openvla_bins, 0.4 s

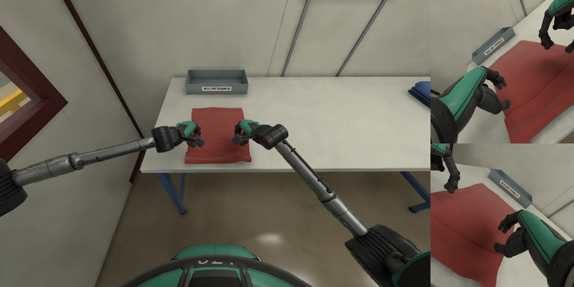R 106 -22 652, -14 45 88, -20 -88 42, 32, tips 15 23 124, 23 70 125, 6 70 125, -10 40 66, -21 39 59. L -85 -16 646, 15 45 88, -20 89 -42, 32, tips 15 -23 124, 24 -70 125, 6 -70 125, -10 -40 66, -21 -39 59. Base. Head 0 46. Camera 1340, 0 -64 -77

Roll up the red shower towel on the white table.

127 125 124 128 128 128 85 128 128 128 128 128 128 128 128 128 128 128 128 128 128 128 128 124 124 128 128 128 84 128 128 128 128 128 128 128 128 128 128 128 128 128 128 128 128 128 128 128 128
